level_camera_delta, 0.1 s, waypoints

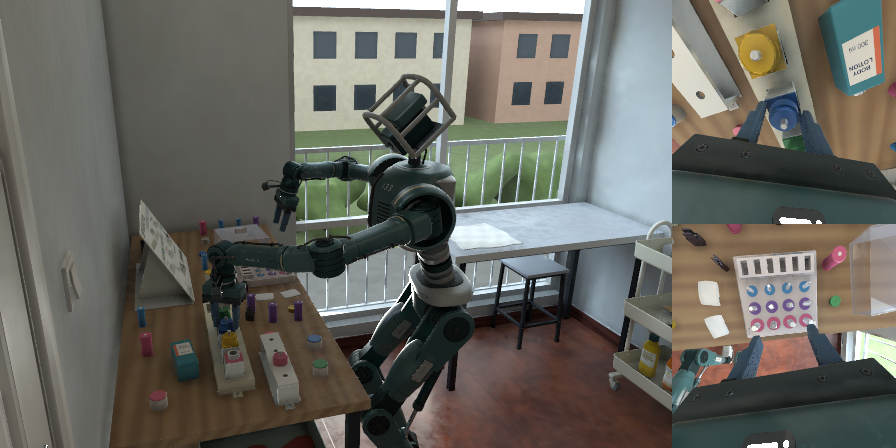R -202 653 1933, -26 96 1, -42 -13 90, 62. L -298 754 1368, 0 100 0, -97 0 25, 48. Base. Camera 853, 0 32 95, 100 -1 0

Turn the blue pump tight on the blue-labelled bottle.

R500500500500499500500 L500500500500421499500 B500500500
